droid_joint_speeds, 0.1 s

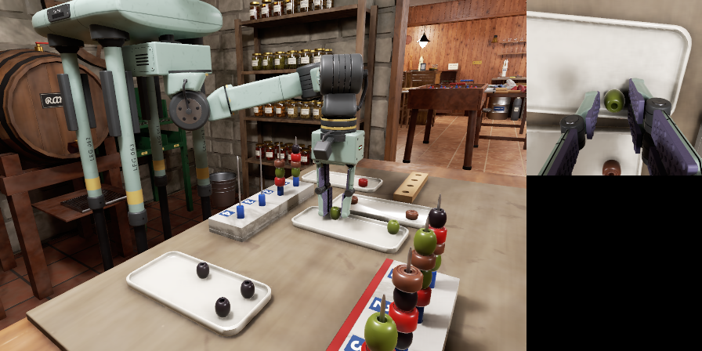R joints -41 101 86 103 79 91 26, 711 -96 43, 0 0 -100, -100 -3 0, 28. Torso joints 608. Base. Camera 942 -661 291, -55 78 -29, 82 57 -3

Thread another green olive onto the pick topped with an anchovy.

[0.00, 0.00, 0.00, 0.00, 0.00, 0.00, 0.00, 0.87, 0.000, 0.000, 0.000, 0.00]
